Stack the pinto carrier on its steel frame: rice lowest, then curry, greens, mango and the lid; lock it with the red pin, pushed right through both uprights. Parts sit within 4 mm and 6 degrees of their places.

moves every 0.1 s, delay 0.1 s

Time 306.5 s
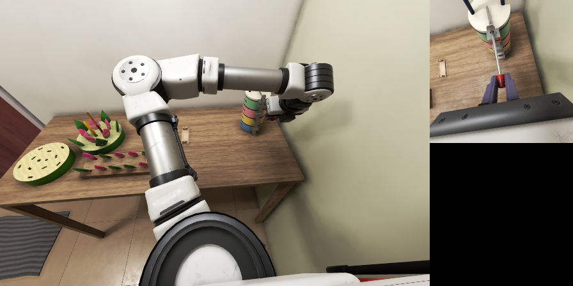C549 R551594367495586551599499511016e463543330

R498501512
R498501512
R498501511
R499501511
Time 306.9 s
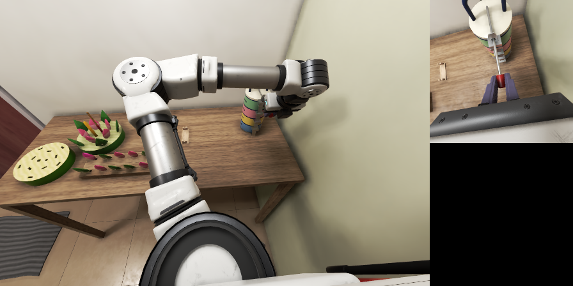C549 R550594371495586551599499511016e463544330

R499501511
R498501512
R498501511
R498501511
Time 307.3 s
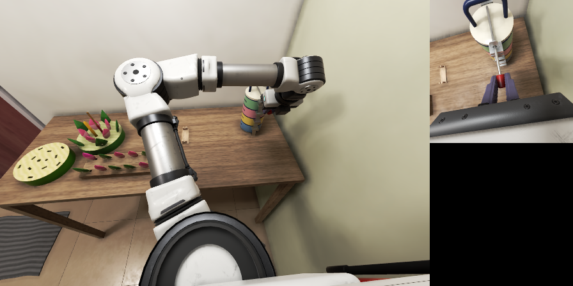C549 R550594375495586551599499511016e463544331

R498501512
R498501511
R499501507
hold
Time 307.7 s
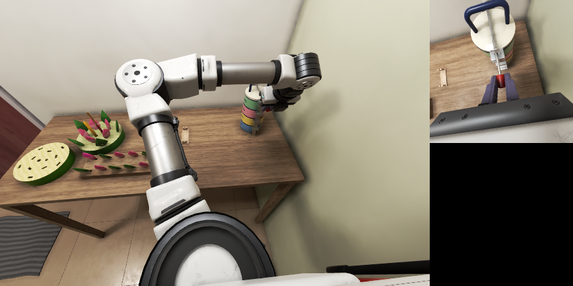C549 R550594379495586551599499511016e464545331

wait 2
R499501502
R499501503499500500500
R499501504
R499501505
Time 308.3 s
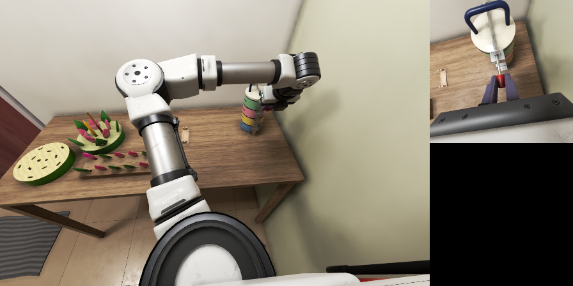C549 R550594379495586550599499511016e464545331

R499501506
R499501507
R499501507
R499501506
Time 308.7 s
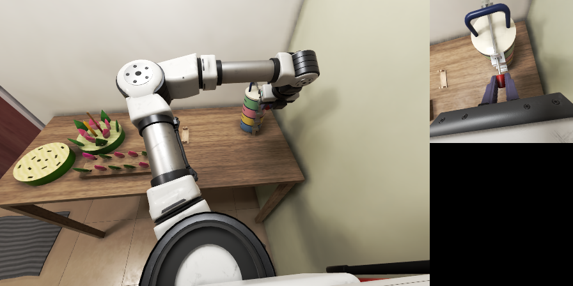C549 R549594381495586550599499511016e464545331

R499501506
R499501507
R499502507
R499502506
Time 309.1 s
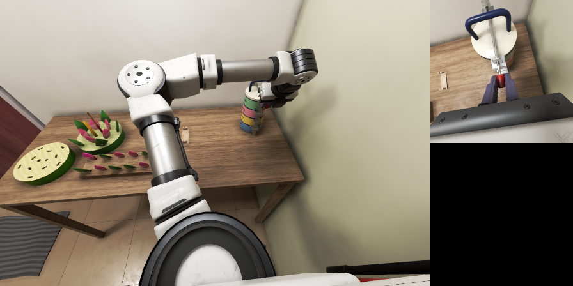C549 R549594384495586550599499511016e464546332

R498501506
R498501507
R499501507
R499501506
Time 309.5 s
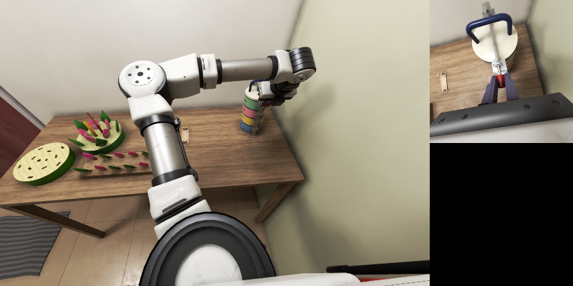C549 R549594386495586550599499511016e464546332

R499501506
R499502506
R499502506
R499501506
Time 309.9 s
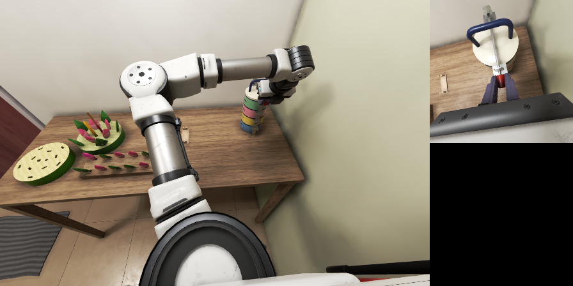C549 R549594388495586550599499511016e465546332

R499501505
hold
hold
hold
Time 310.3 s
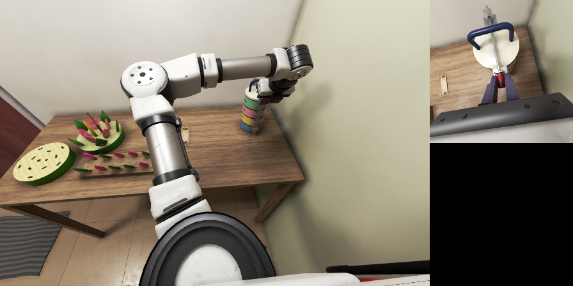C549 R549594389495586550599499511016e465546332

R499501501500500500520
hold
hold
hold
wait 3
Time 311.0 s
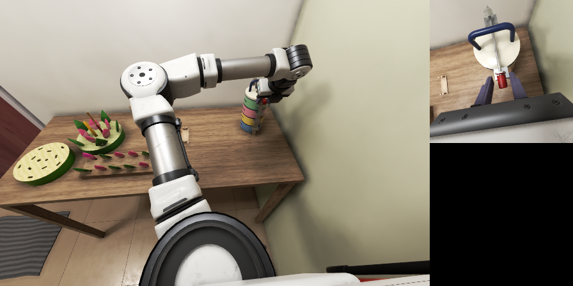C549 R548594389495586550599499511036e465546332

hold
R501497498
R501492494
R502482486
R502471476
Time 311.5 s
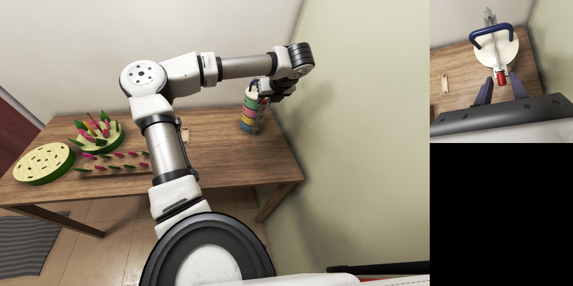C549 R549591386495586550599499511036e465544331

R503466468
R503467464e500483492
R503473469
R502482478
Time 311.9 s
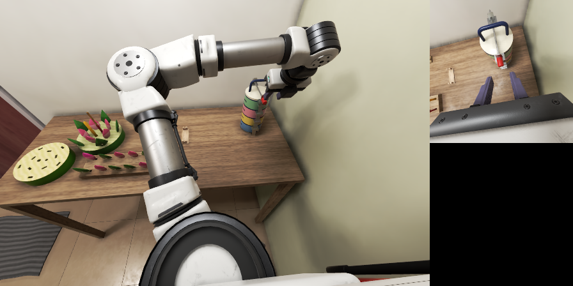C549 R550577373495586551599499511036e464537328

R502490488
R501496495
hold
hold
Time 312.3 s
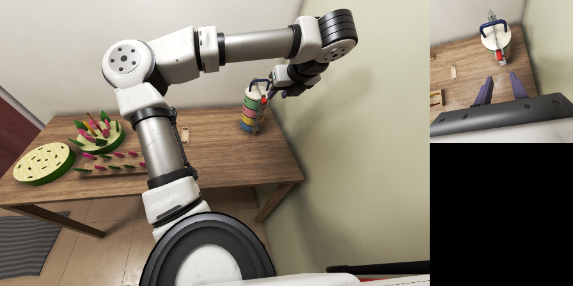C549 R551574369495586550599499511036e465535327

hold
hold
hold
hold
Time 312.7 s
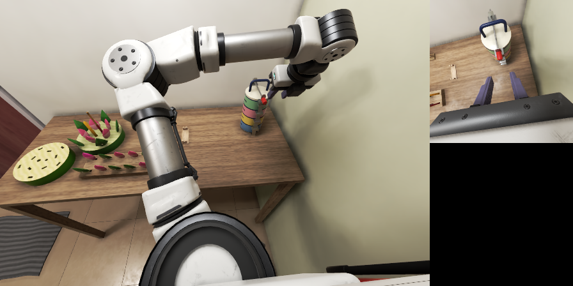C549 R551574369495586550599500511036e465535327

hold
hold
hold
hold
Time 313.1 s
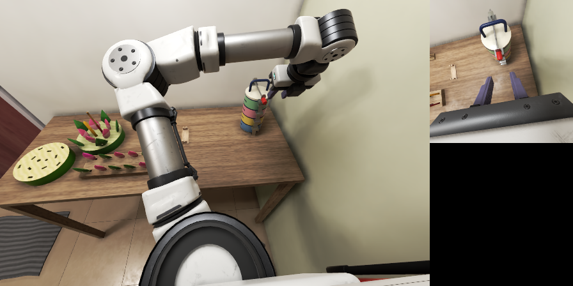C549 R551574369495586550599500511036e465535327

done
